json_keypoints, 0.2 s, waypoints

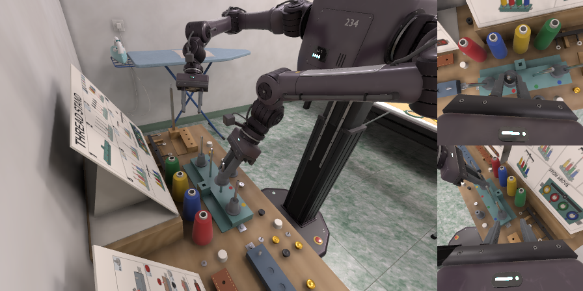R 514 -189 196, 31 59 -74, 89 -46 0, 43. L 513 59 115, 51 -4 -86, -25 -96 -10, 25. Base. Camera 766 429 539, -42 -69 -60, -88 48 7
{"right": {"points": [476.7, -260.6, 285.6, 485.4, -175.0, 196.1, 541.6, -203.9, 196.3]}, "left": {"points": [452.2, 64.2, 218.3, 507.8, 37.3, 113.0, 519.0, 80.5, 117.4]}, "base": [0.0, 0.0, 0.000]}

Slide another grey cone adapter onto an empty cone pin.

{"right": {"points": [476.6, -260.8, 285.8, 485.3, -175.1, 196.4, 541.6, -204.1, 196.5]}, "left": {"points": [451.2, 64.1, 190.4, 508.2, 41.7, 85.7, 517.0, 75.5, 89.1]}, "base": [-0.1, -0.2, 0.000]}
